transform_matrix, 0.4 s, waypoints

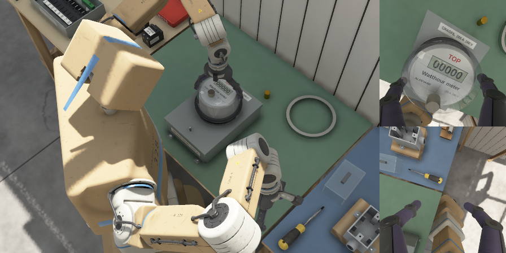R 367 -279 272, 12 -12 -98, -71 -71 0, 84, tips 0 -51 146, 0 50 147. L 349 199 175, 0 -1 -100, 86 -50 1, 126, tips 0 76 145, 0 -78 144. Base. Camera 128 -659 1439, 6 51 -86, 97 -23 -6
right matrix: 0.696 -0.707 0.121 0.367 -0.696 -0.707 -0.123 -0.279 0.173 0.001 -0.985 0.272; gripper: 0.084; thumb: 0.000 -0.051 0.146; index: 0.000 0.050 0.147
left matrix: 0.503 0.864 0.005 0.349 0.864 -0.503 -0.009 0.199 -0.006 0.009 -1.000 0.175; gripper: 0.126; thumb: 0.000 0.076 0.145; index: 0.000 -0.078 0.144
base: 0.000 0.000 0.000

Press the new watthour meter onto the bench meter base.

right matrix: 0.696 -0.707 0.122 0.367 -0.697 -0.707 -0.123 -0.279 0.173 0.001 -0.985 0.272; index: 0.000 0.051 0.146
left matrix: 0.503 0.864 0.006 0.349 0.864 -0.503 -0.010 0.199 -0.005 0.010 -1.000 0.168; gripper: 0.122; thumb: 0.000 0.029 0.150; index: 0.000 -0.005 0.145
